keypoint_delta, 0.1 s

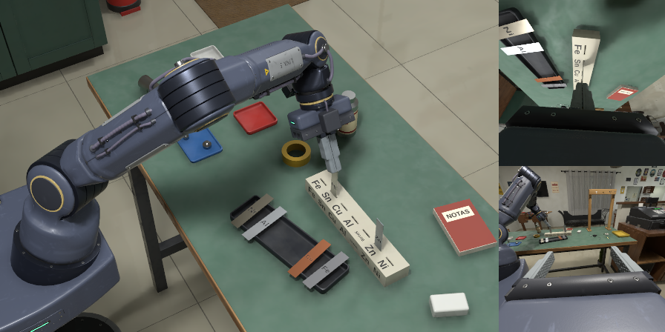R -442 982 459, 94 7 34, 34 -7 -94, 110. L 112 1090 1009, 23 86 -45, 88 1 47, 0. Camera 2049, -3 73 68, 100 4 0

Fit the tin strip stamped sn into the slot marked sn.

R500500500501500501501500501 L500502499518500510482499491
